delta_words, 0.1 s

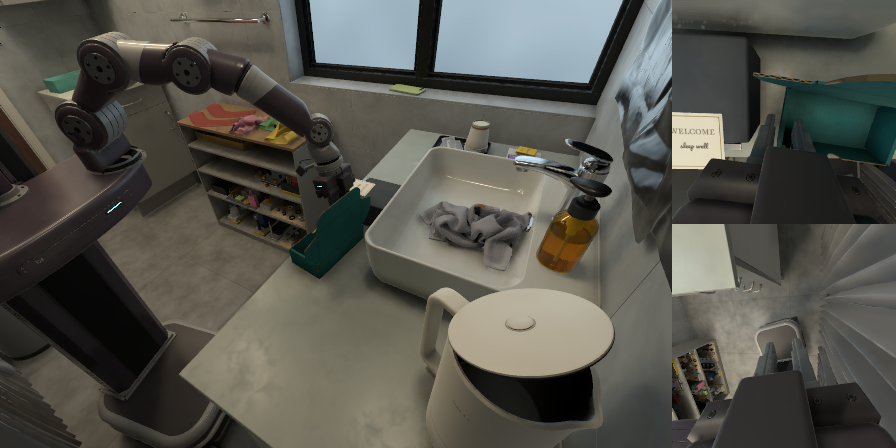R -502 403 189, 23 97 8, -41 17 -90, 24. L -14 506 636, 21 96 -17, -64 0 -77, 26. Base. Camera 559, -5 64 76, 100 7 0

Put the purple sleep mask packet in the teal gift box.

R left 1 tipaway 0 L left 16 up 43 away 3 ccw 7 tipright 1 B500500500
